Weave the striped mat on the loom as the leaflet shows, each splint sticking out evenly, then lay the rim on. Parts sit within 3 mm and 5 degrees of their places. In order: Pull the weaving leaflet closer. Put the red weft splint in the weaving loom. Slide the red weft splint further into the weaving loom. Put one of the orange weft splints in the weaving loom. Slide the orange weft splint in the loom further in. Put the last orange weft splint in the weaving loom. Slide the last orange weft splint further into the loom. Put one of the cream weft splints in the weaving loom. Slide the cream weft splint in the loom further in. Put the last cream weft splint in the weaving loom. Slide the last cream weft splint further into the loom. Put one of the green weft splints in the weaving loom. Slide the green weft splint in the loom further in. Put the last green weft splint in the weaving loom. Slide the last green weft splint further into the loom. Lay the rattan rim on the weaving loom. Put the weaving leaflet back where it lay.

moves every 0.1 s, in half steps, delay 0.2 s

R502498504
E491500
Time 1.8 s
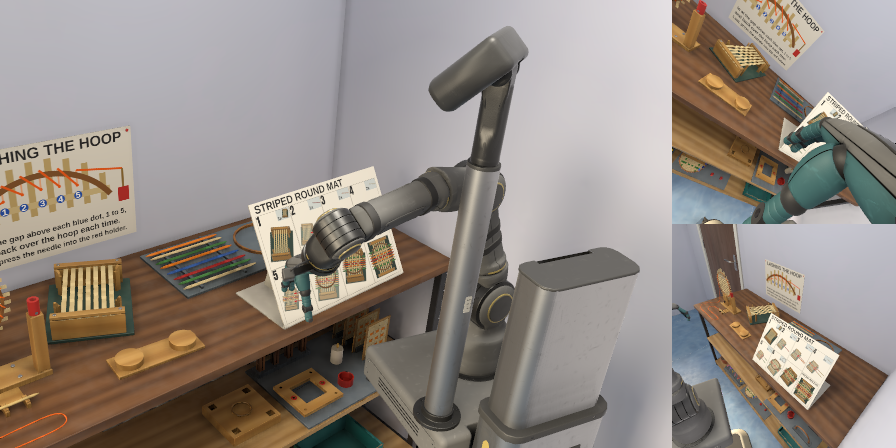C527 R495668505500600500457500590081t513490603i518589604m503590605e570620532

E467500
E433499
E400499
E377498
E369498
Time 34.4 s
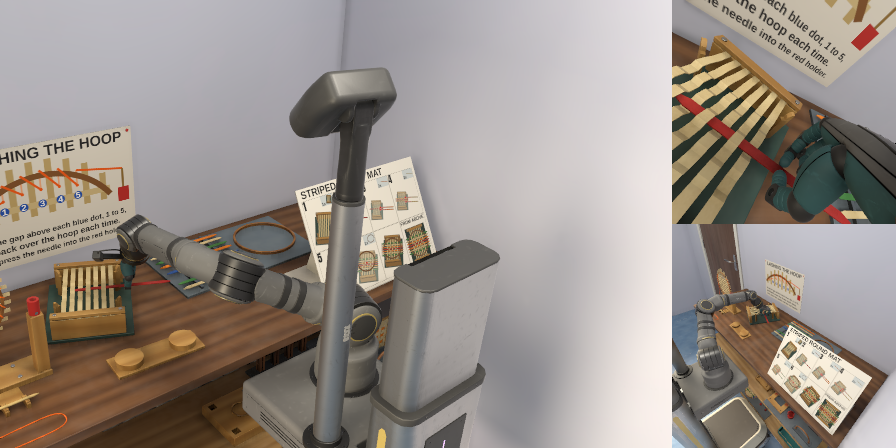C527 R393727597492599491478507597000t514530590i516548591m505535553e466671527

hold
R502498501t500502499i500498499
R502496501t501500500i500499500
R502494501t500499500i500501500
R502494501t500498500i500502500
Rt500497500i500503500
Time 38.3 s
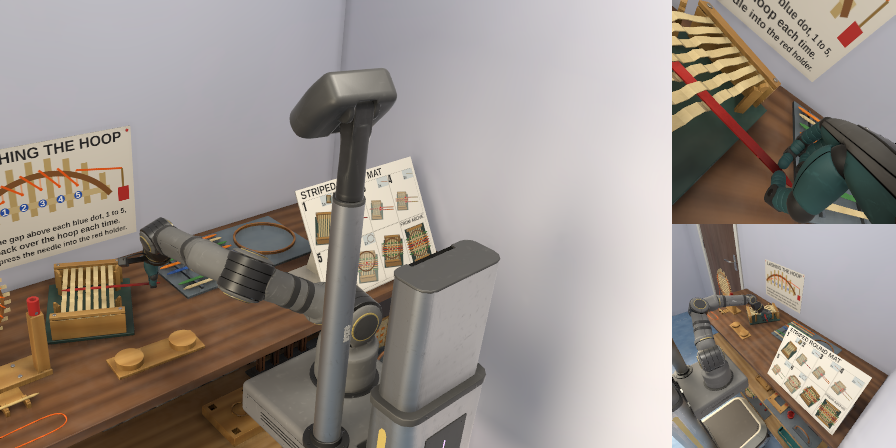C527 R406727601500600500470500596000t515529591i516547592m505537556e471667522

R453500486
R460500488
R472500493
hold
hold
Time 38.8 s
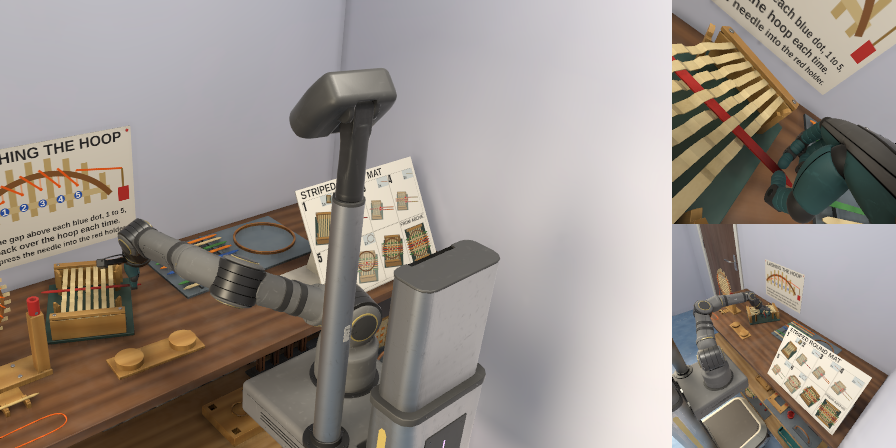C527 R396727598500600500470500596000t514529591i516547592m505536556e466672524

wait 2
R500496500t500503499i500497498
Rt500501499i500499499
R500494500t500499500i500501500
R502494501t500498500
Rt500497500i500503500
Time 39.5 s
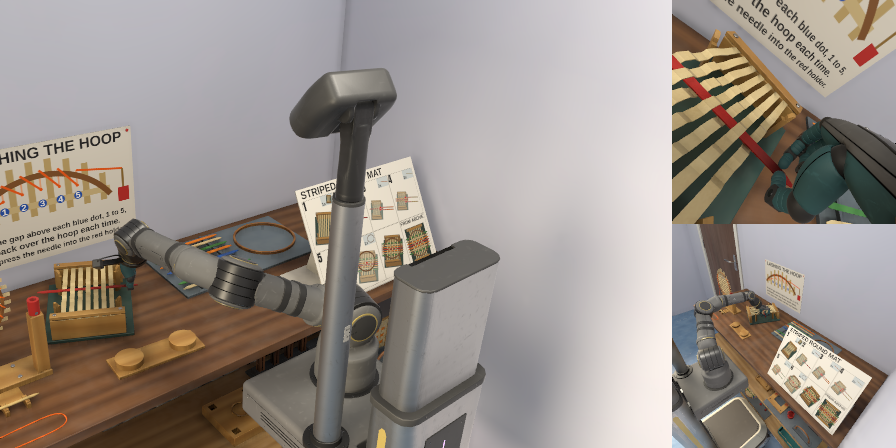C527 R394727598500600500470500596000t514529591i515547592m505536556e466673525

R502494501t500497500i500503500
R502482504t500497500i499506500m500500503
R506468513500498500500t500499500m500500505
R521468543500492500500m500500505e505478519
R539480576500484500500m500500504e506468534
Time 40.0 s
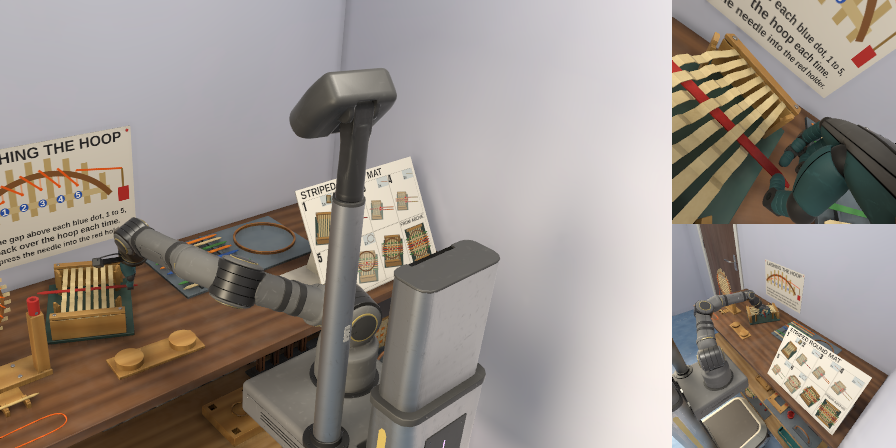C527 R394726598500600500470500596006t514526591i515550592m505536556e466672525

R554496601500478500500e507460551
R562506615500476500500e510456566
R565512619500476500500e514456580
R565512622500474500500e516458591
R565514622500474500500e520464597
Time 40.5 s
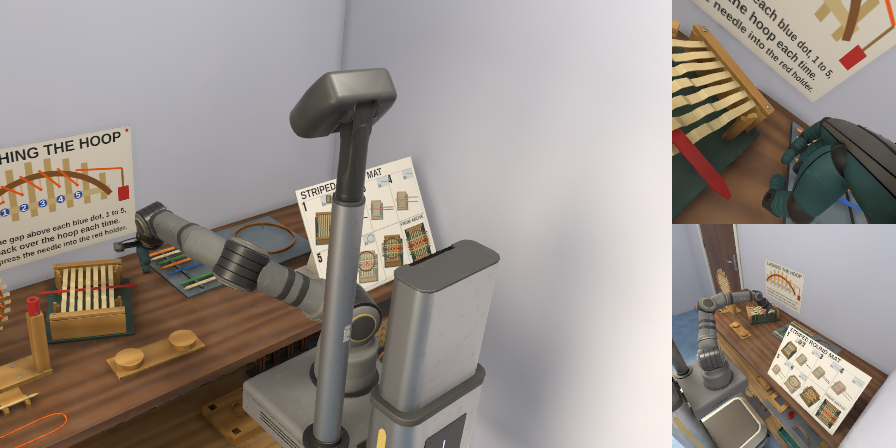C527 R401723612500600500461500592007t514525591i515554592m505536562e467666532

R567512623500474500500
R567512623502474501500
R565512622501474503500
R565516619501474503500
R561520610499476502500
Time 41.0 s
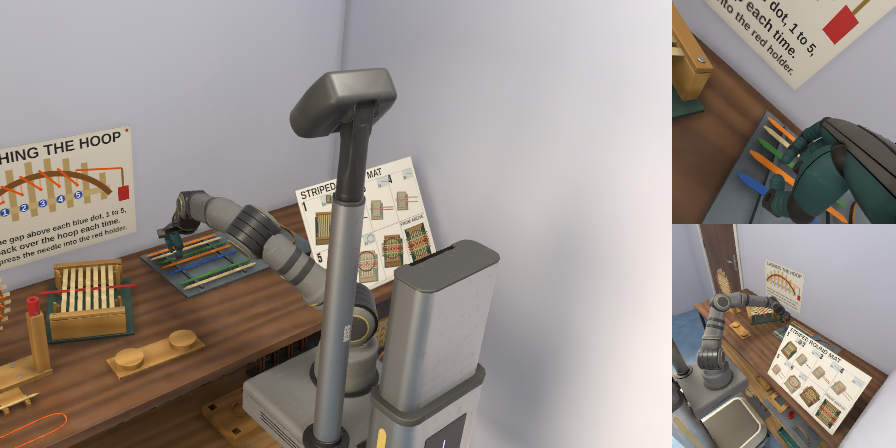C527 R413726634501600500446501584007t514525591i515554592m505536562e471659552

R547530583500482500500
R529536549
R513530521
R505518507
hold
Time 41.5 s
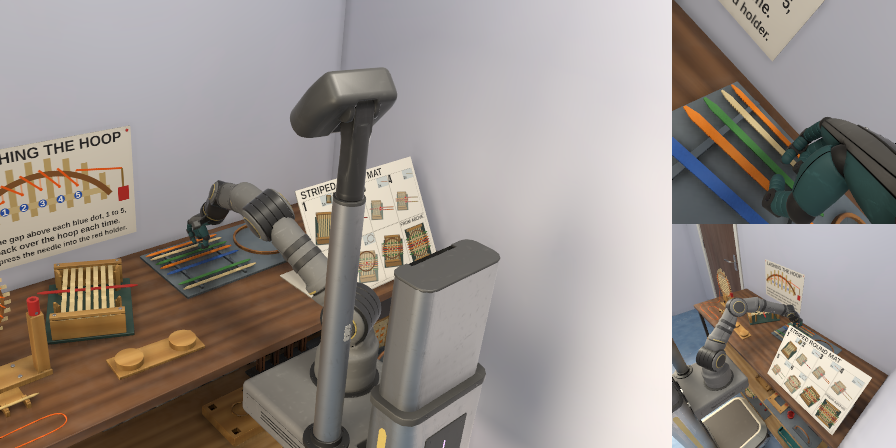C527 R425731656500600500433501574007t514525591i515554592m505536562e476660571

R502502501
hold
hold
R502510501e496506500
R503522502e496508502
R503530502501500503500e494510506
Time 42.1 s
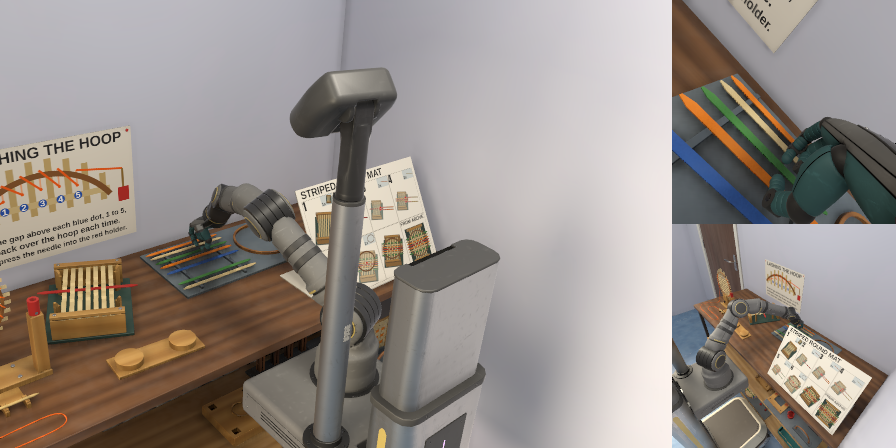C527 R425733657500600500433500574007t514525591i515554592m505536562e476661572

R502530501e498508508
R502520501
R502512501500500500500
R502504501
hold
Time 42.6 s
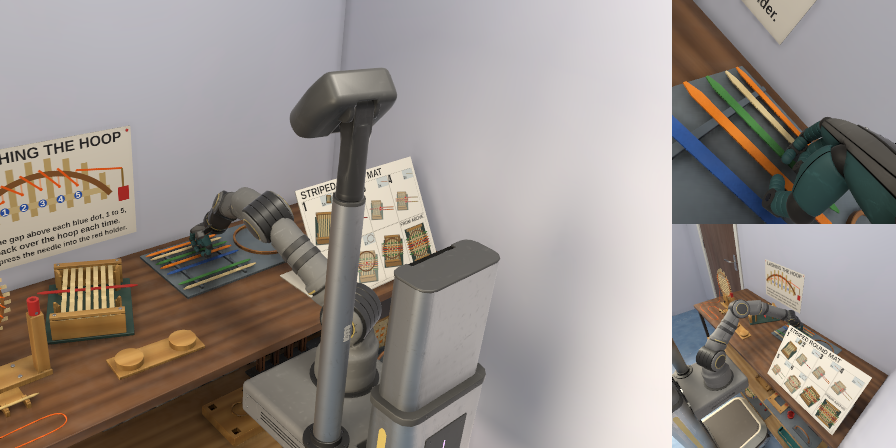C527 R425738657499600500433499574007t514525591i515554592m505536562e476662573

hold
Rt500505500i500495500
hold
Ri501495500
R500500500i501495500
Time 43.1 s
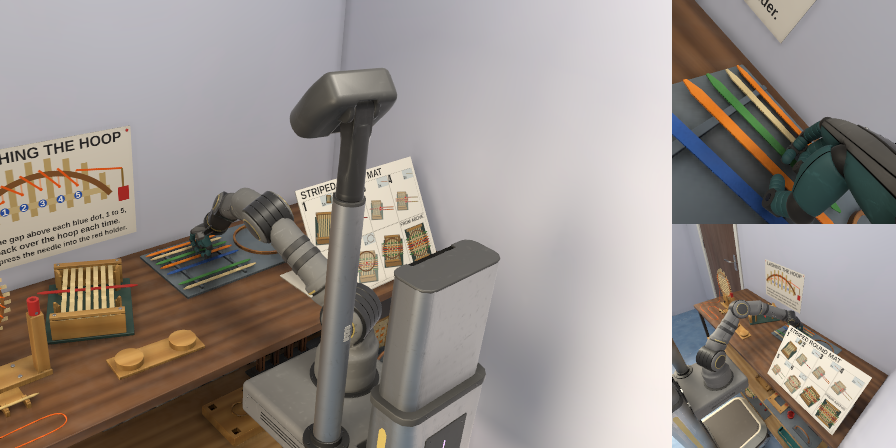C527 R426738657499600500433499574006t514526591i515553592m505536562e476663573

R500500500t501502500i501495500
Rt501498499i500499499
Rt501501498i500498498m500500499
Rt500503497i500497497m500500497
R502498501t500504498
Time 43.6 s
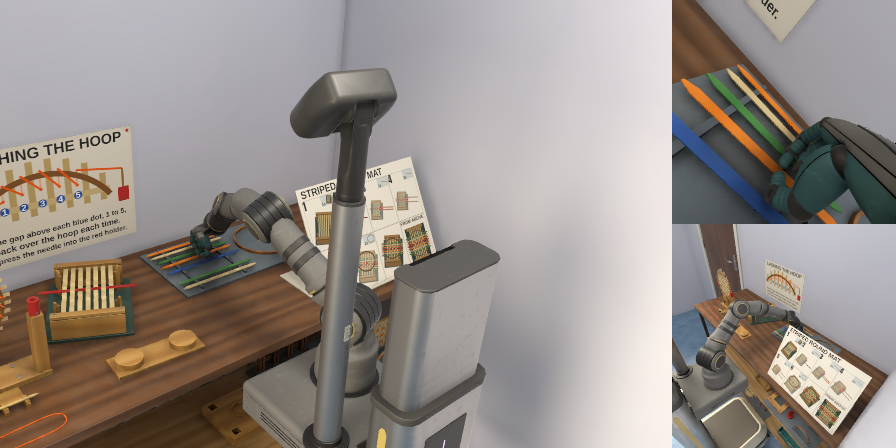C527 R426739657499600500433499574000t514529591i516547593m505536562e476663573

R502492501t500505498i501496498m500500497
R502482501m500500497
R500468500
R500460500m500500497
R502458501
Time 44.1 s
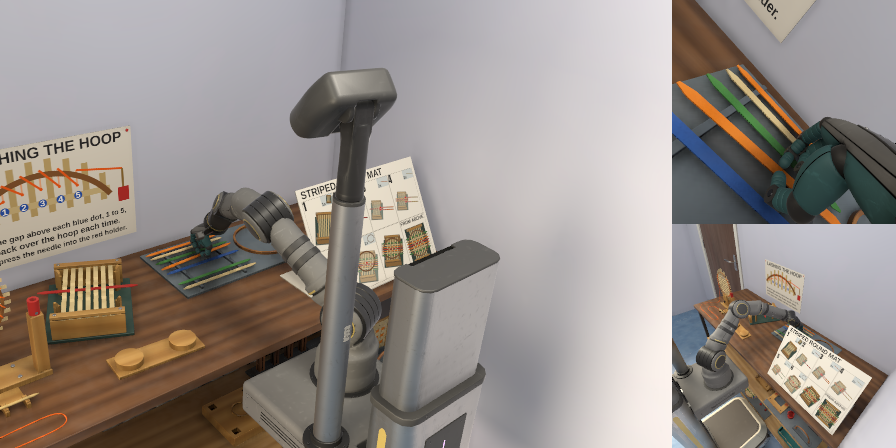C527 R426738657499600500433500574001t514529590i516547591m506536558e476662573

R502466501
R502478501m500500498
hold
hold
Rm500501499
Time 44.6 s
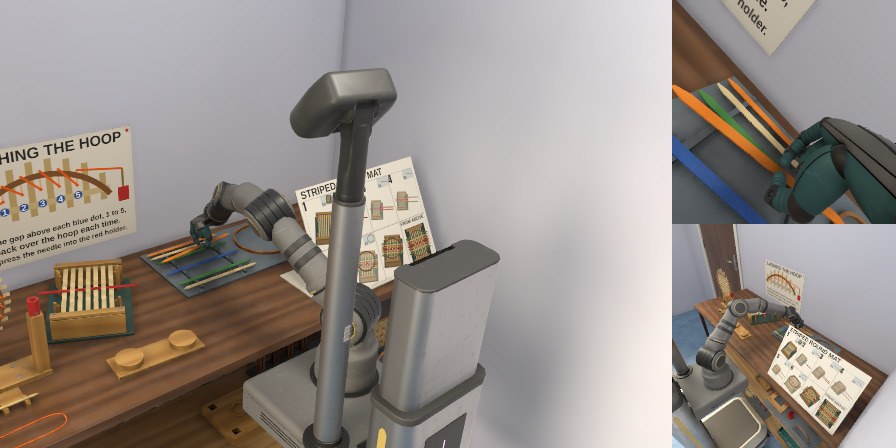C527 R426731657499600500433499574000t514529590i516547591m506536555e477660572

hold
Rm499498499
Rm499498499
hold
Rm500499500
hold
Rm500499501
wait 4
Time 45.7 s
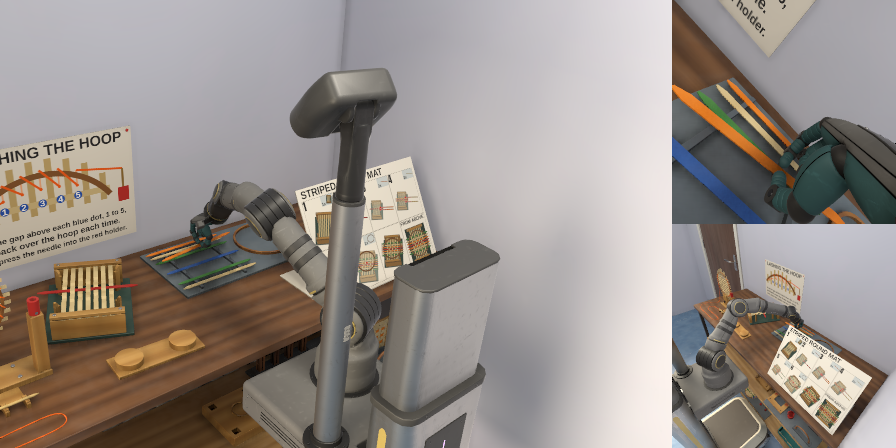C527 R426731657499600500433500574000t514529590i516547591m505534554e477660572

R499482495
R499460486
R497432470500502500500
R497418454500506500500
R494428427497518501500
R493450401496530500500e501464396
R491476381495540501500e495476379
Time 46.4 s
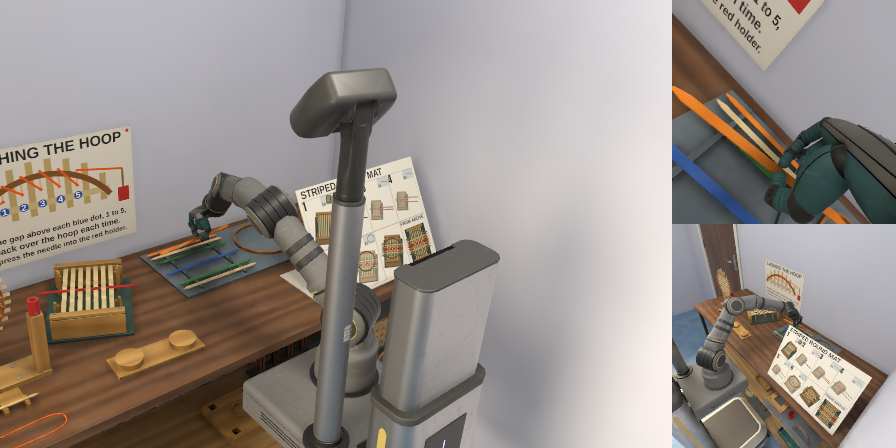C527 R425722653499600500433499575000t514529590i516547591m505534554e478656567

R489490373495546501500
R489500368495550501500
R488502370495550501500
R486512378496546500500
R482524392496540500500
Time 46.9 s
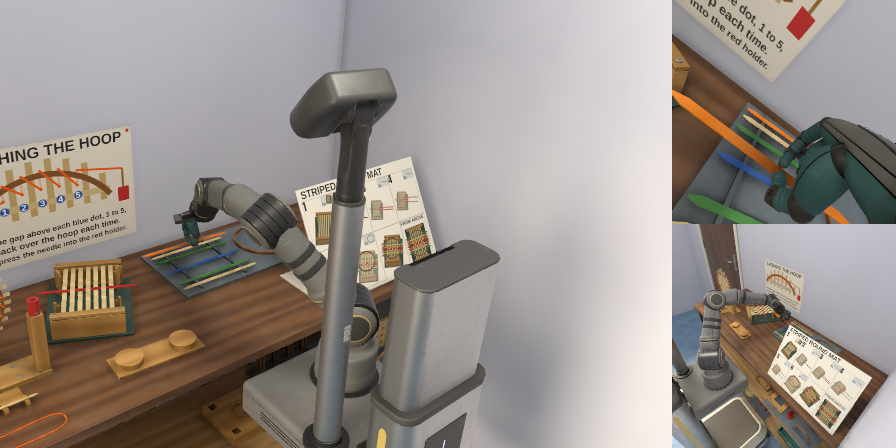C527 R423716633498600498451501587000t514529590i516547591m505534554e478651544

R482540424497528498500
R481546457498516499500
R487538483
hold
hold
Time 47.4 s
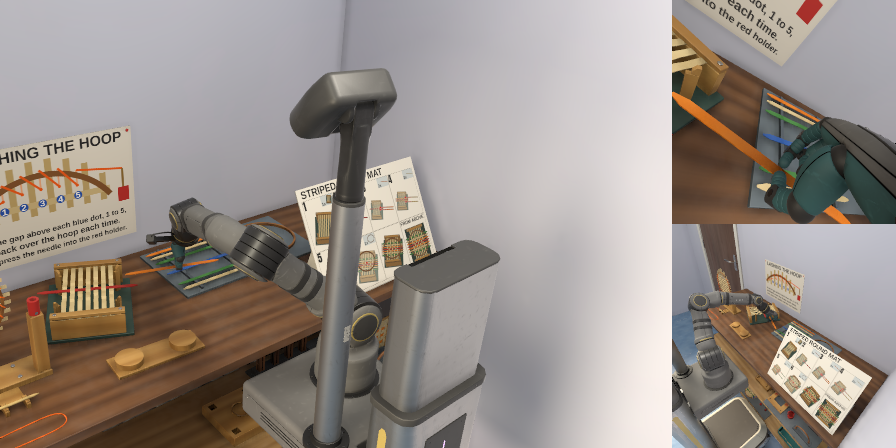C527 R420721611497600496478504597000t514529590i516547591m505534554e475658526

hold
hold
R497510501495500509500
R493520500490500517500
R489524498490500517500
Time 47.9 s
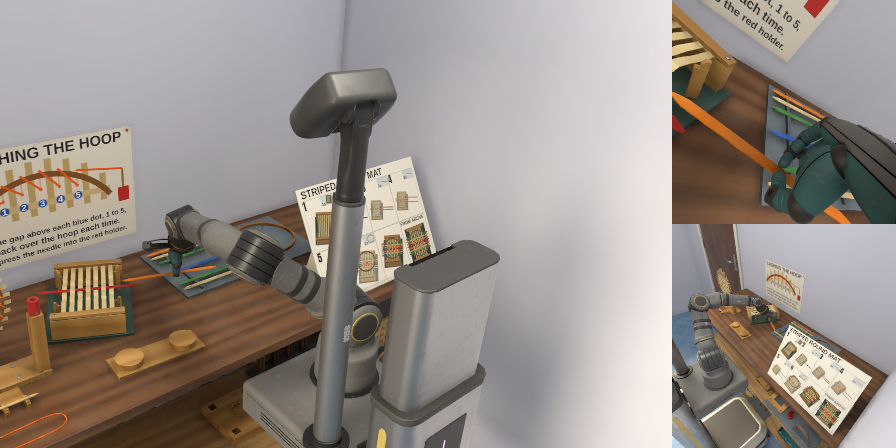C527 R419724610497600495479504598000t514529590i516547591m505534554e474659526

R488520497
R486512496
R486506496
R481502496
R481500496
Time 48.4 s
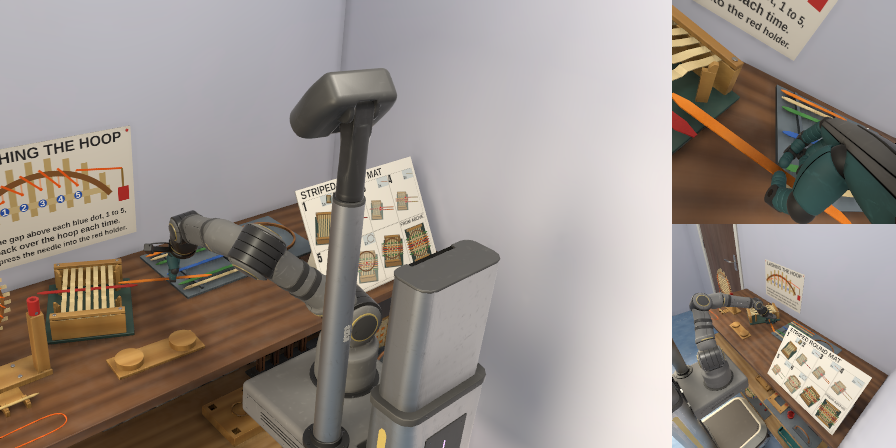C527 R416728609489599491479507597000t514529590i516547591m505534554e475658528

R480498495
R481494496
R481492496
R481494496
R481496496
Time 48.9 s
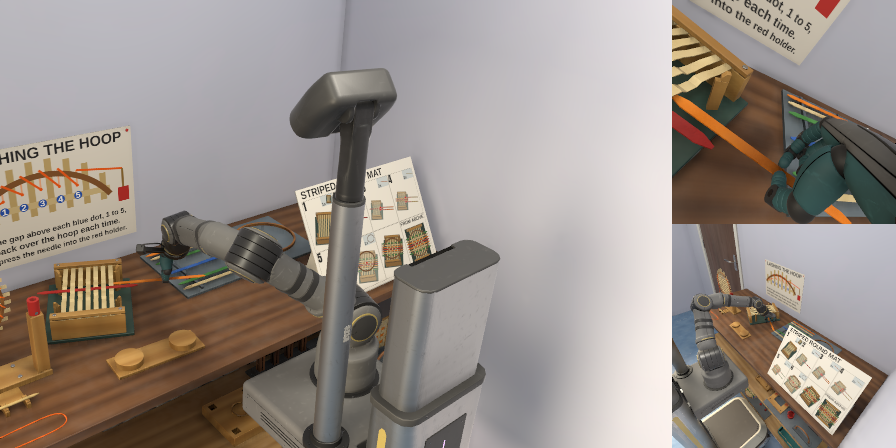C527 R412728608489599491478507597000t514529590i516547591m505534554e473659528

R480498495
R476498493
R475500492e486518496
hold
hold
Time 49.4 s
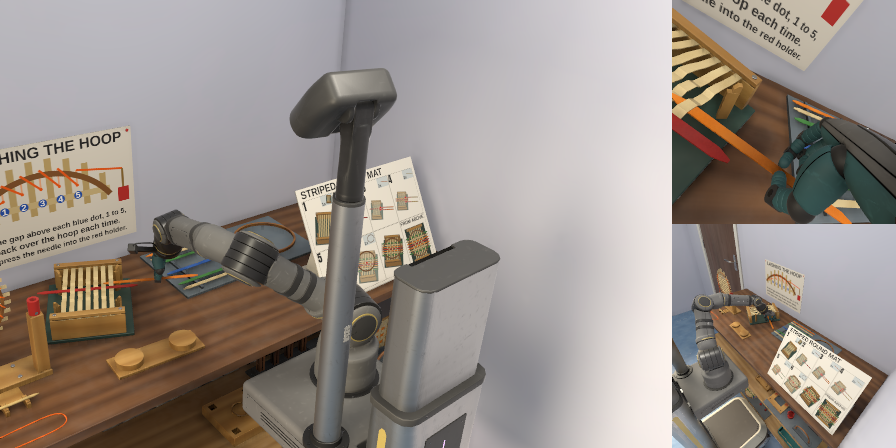C527 R408727606489599491479507597000t514529590i516547591m505534554e472661528

R497500501
hold
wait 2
R488498497
R474498494
R460498488
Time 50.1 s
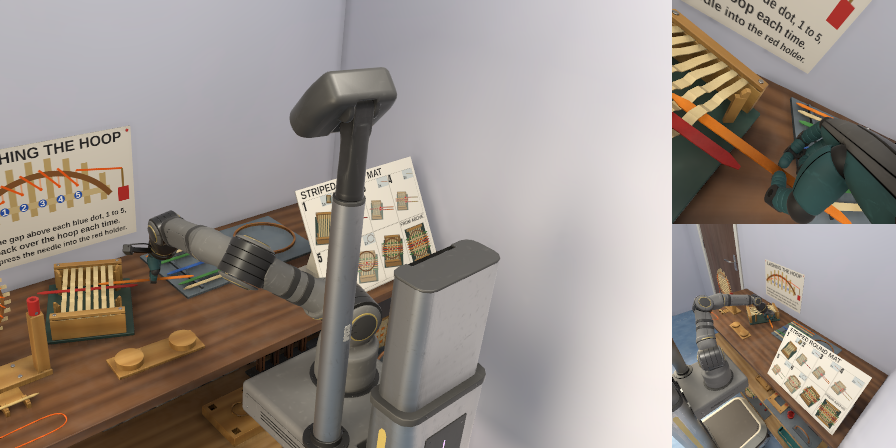C527 R406728606489599491478507597000t514529590i516547591m505534554e470663528

R456500488
R454500487
R453500486
R453498486
R458498489
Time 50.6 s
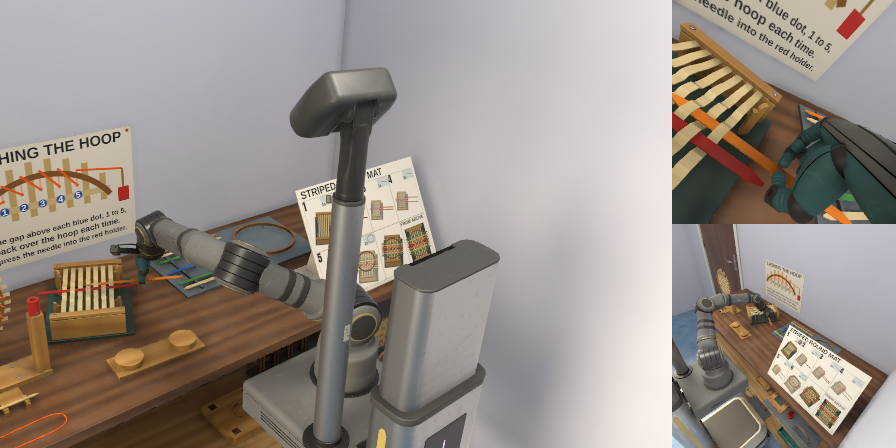C527 R399727604489599491479507597000t514529590i516547591m505534554e467667529

R470498492
hold
hold
hold
hold
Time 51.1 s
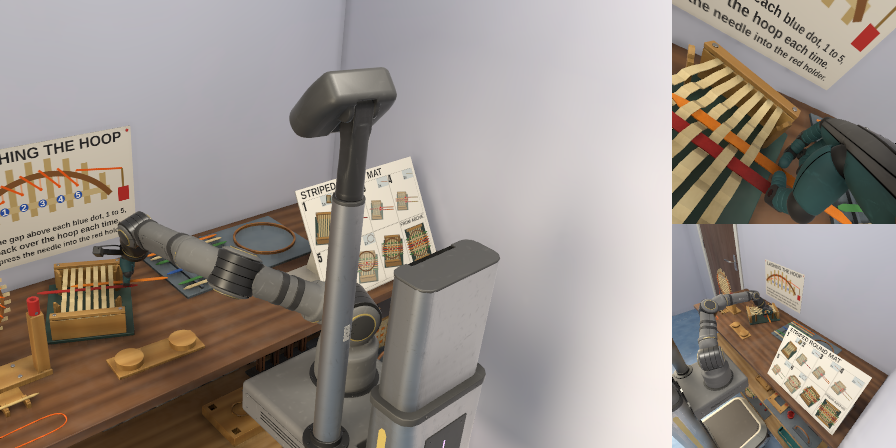C527 R391727601489599491479507597000t514529590i516547591m505534554e465671531

Rt500502499i500498499
R502496501t500499500i500499500
R502494501i500501500
Rt500498500i500502500
R502496501t500497500i500504500
R502494501t500496500i499507500m500501504
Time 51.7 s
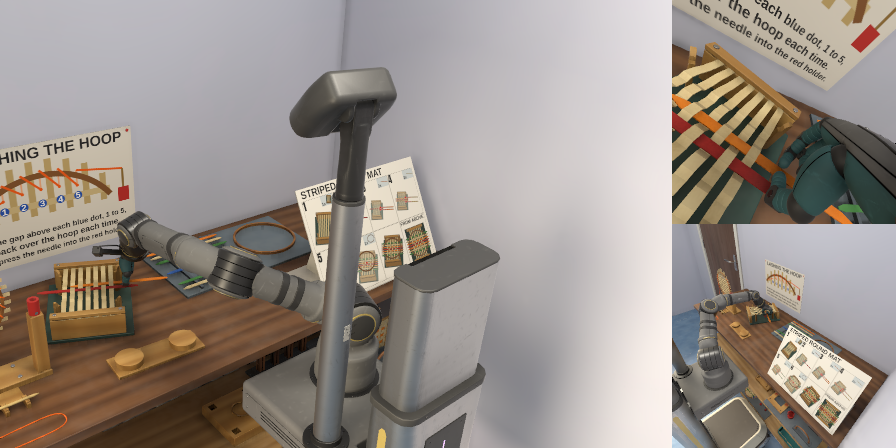C527 R391727601489599491478507597000t514528590i516547591m505534554e465671531

R510484503501500498500m501500505
R521476508502498497500m501500505
R548480517507494492500m500501504
R575494523512490488500m500502504
R592506526514488485500e529472466
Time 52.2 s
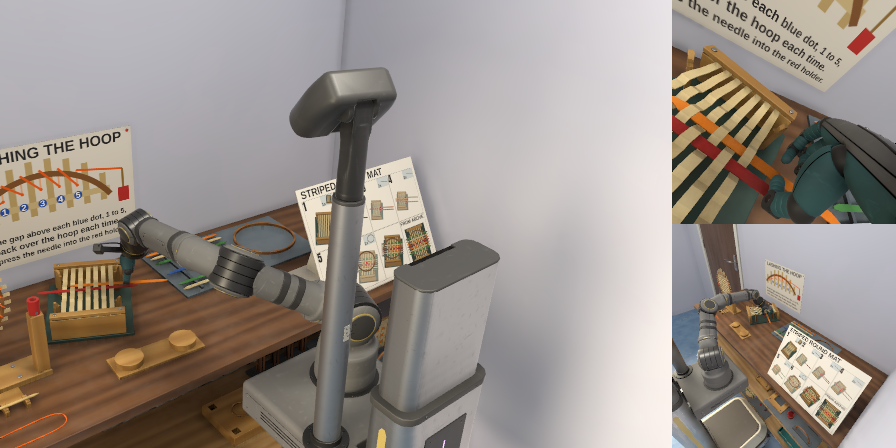C527 R391726601489599491478507597007t514524590i515554591m505534557e465670530

R593514524514488485500
R570522520510490487500m500501501
R541528513
R519524507
hold
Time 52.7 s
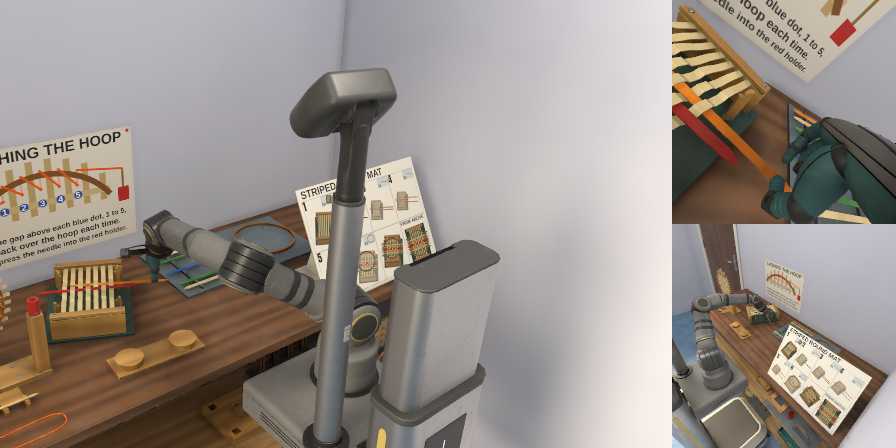C527 R406725606497600498472501596009t514524590i515555591m505536562e471664525

hold
hold
hold
Rt500502500i500497500
Rt500504500i500495500
hold
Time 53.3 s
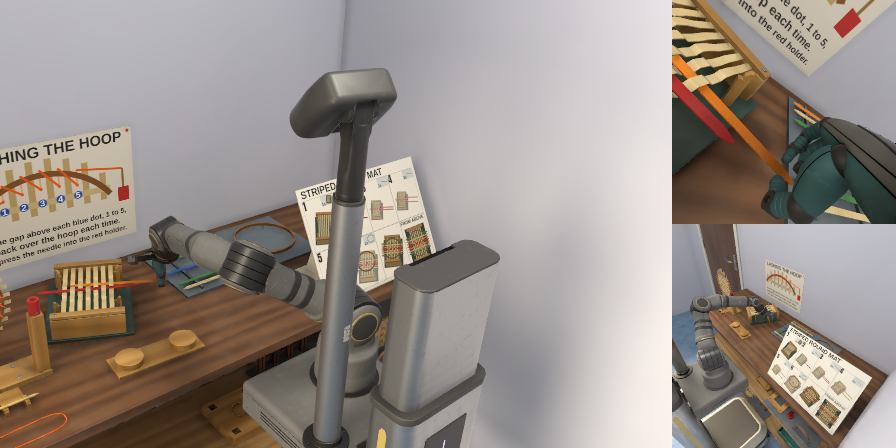C527 R410729607500600500470500595009t514524590i515555591m505537562e471664525

Rt500503500i500495500
Ri500495500
Rt500502500i500495500
Rt500502500i500495500
Rt500499500i500499499
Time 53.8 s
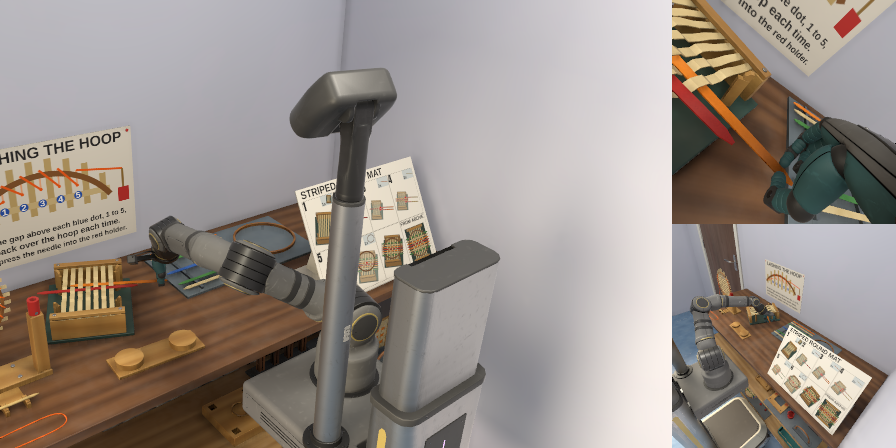C527 R410729607500600500470500595002t514528590i515548592m505537562e471664525

Rt501502499i501497498m500500498
Rt501502498m500500497
R499500502t501504498i501496498
R495494501m500500497
R487490499502502501500m500500497
R474490497
R461492491m500500497
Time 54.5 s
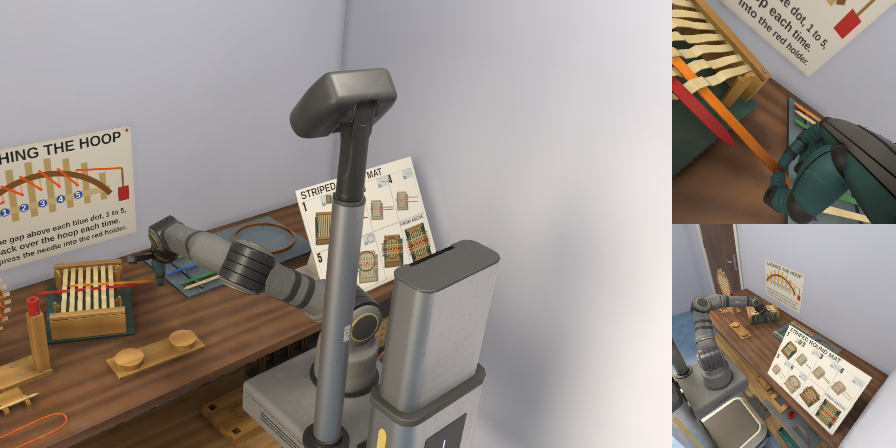C527 R409729607500600500470500595001t515528590i516546591m505537559e471664525

R450496490500500500500
R445498487
R444500486
R448500486
R456500488t500505498i500495498m500501498
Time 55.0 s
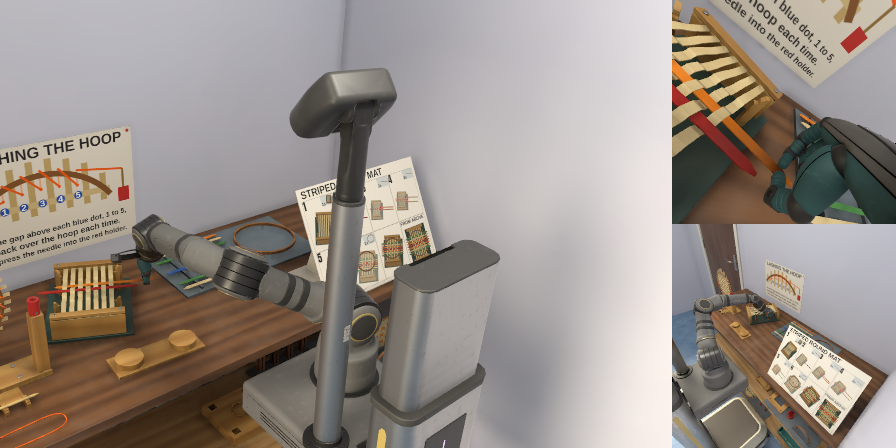C527 R401727604500600500471500596001t515528590i516546592m505537555e468668526

R466500491
R480500495
hold
hold
hold
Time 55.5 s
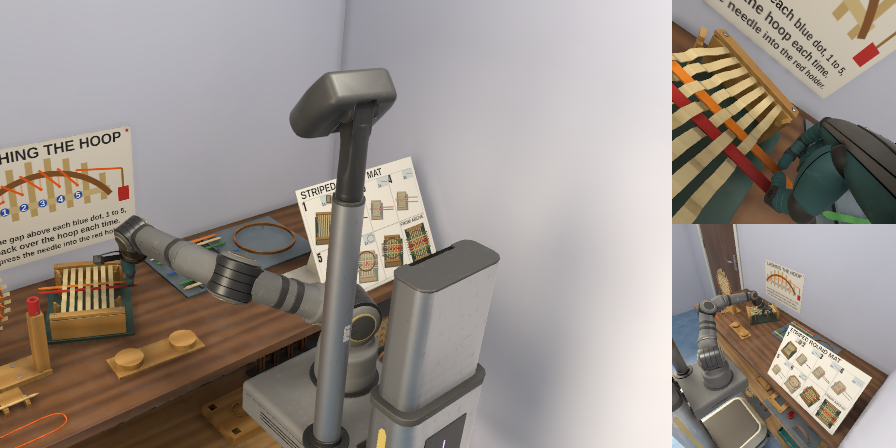C527 R393728602500600500471500596001t514528590i515546592m505538553e464673529

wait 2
R500496500t501502499i501498498
Rt500499500i500499500
R500494500i500501500
R502494501t500498500i500502500
Rt500497500i500503500
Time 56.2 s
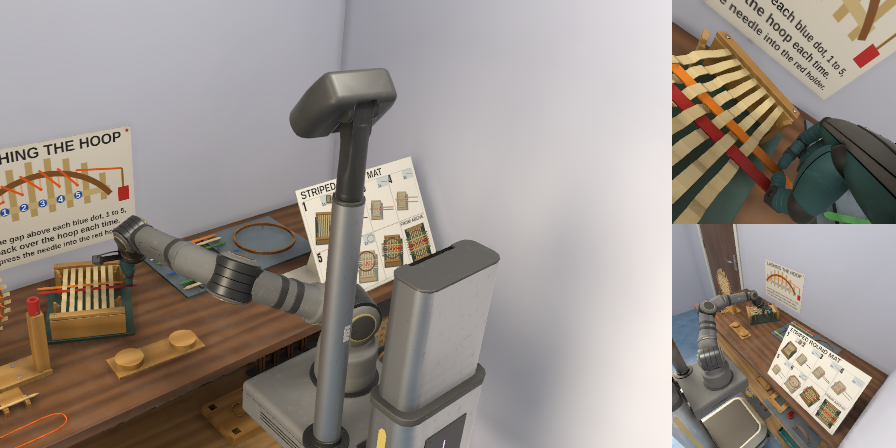C527 R393727602500600500471500596002t514528590i516546592m505538553e464673529

R502494501t500496500i499507500m500499504
R501480505t500499501m500499506
R504464516500498500500m500499506
R516468551500490500500t500501500m500500505
R527482588500484500500e501478549
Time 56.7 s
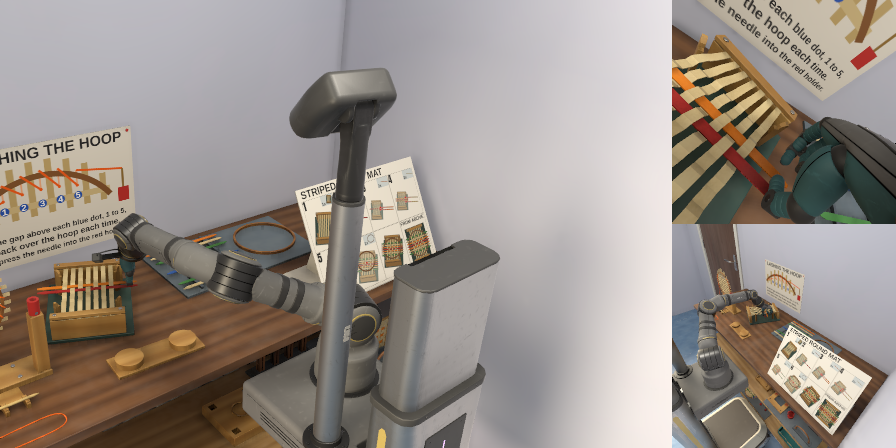C527 R393725602500600500471500596008t514525591i515553592m505537558e465672529

R537498619500478500500m500500502e500478572
R541508633500476500500e501480586
R544510639502474501500m500500501e505480598
R544512642502474501500e509488607
R544512642502474501500e512496614
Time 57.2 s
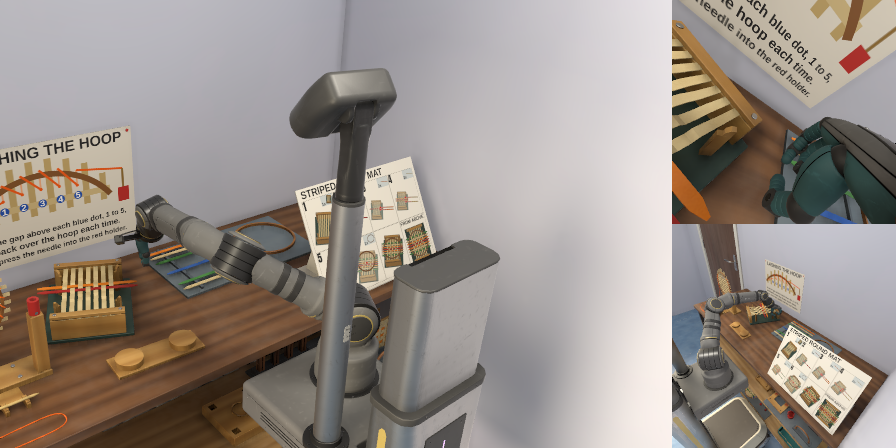C527 R398723621500600500459500591007t514525590i515554592m505536562e465668539

R544512642501476503500e518506620
R544512639501476503500e523518623
R544512639501474503500e529532628
R543516636501474503500
R540520630502476501500
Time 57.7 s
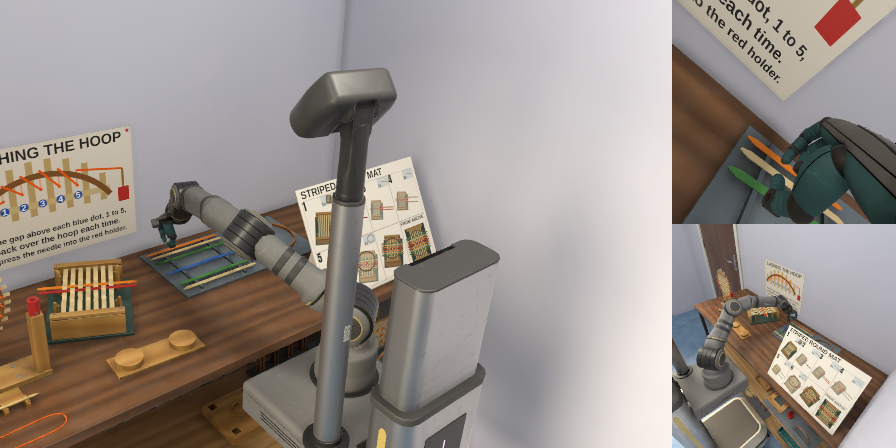C527 R407726649500600501444499583007t514525590i515554592m505536562e467668562

R533532598499482502500
R521540563499488502500
R511534529
hold
hold
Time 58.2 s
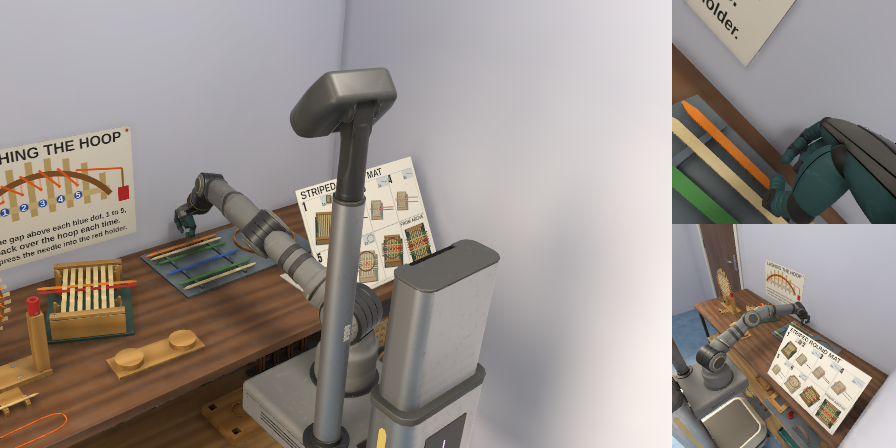C527 R413731670500600500433499574007t514525590i515554592m505536562e474679585

hold
R502500501
hold
R500506500
R500516500
R501526498
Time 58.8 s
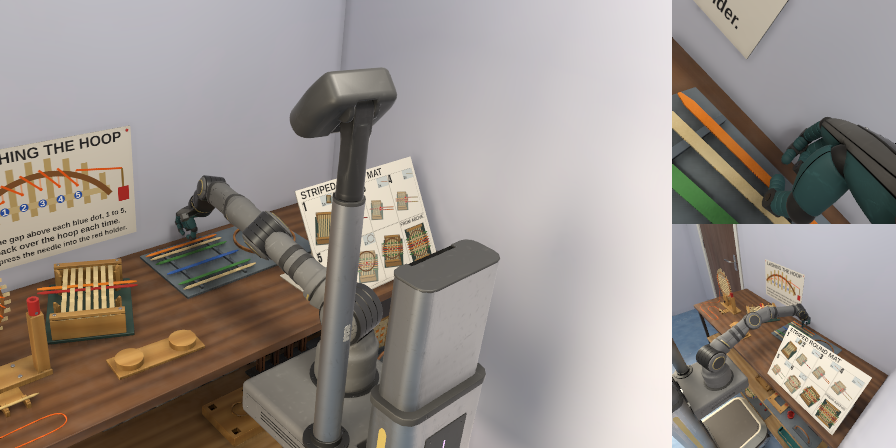C527 R413733671499600501432499574007t514525590i515554592m505536562e475681587

R501530498
R500526500502502501500
hold
hold
R500500500500500500500
